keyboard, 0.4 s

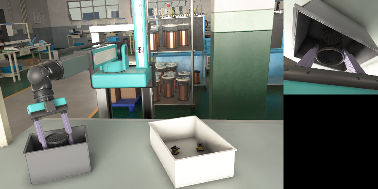R -318 414 791, 26 89 -37, 81 0 59, 79. Camera 507, -2 29 96, 100 6 0

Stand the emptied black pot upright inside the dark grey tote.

> f24 w1 x10
